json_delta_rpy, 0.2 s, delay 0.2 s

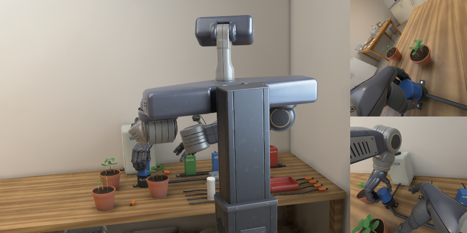R 538 35 139, 5 72 -70, 100 -7 0, 96, tips 15 -12 123, 23 106 124, 6 106 125, -9 40 66, -21 39 59. L 608 186 94, 6 -6 -100, 59 -80 8, 48, tips 14 -16 124, 21 -78 125, 4 -79 125, -13 -71 121, -28 -74 109. Base. Camera -1425 520 754, 95 -23 -21, -25 -97 -5

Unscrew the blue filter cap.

{"left": {"position": {"x": -0.3, "y": 0.8, "z": 0.0}, "rotation": {"roll": -0.3, "pitch": -0.3, "yaw": -2.6}, "grip": 0.36, "thumb": {"thumb_x": -2.9, "thumb_y": 20.0, "thumb_z": 3.0}, "index": {"index_x": 0.6, "index_y": -11.2, "index_z": 1.1}, "middle": {"middle_x": -0.3, "middle_y": -7.0, "middle_z": 0.9}, "ring": {"ring_x": -0.2, "ring_y": -2.1, "ring_z": 0.3}, "little": {"little_x": -0.1, "little_y": -1.2, "little_z": 0.0}}}
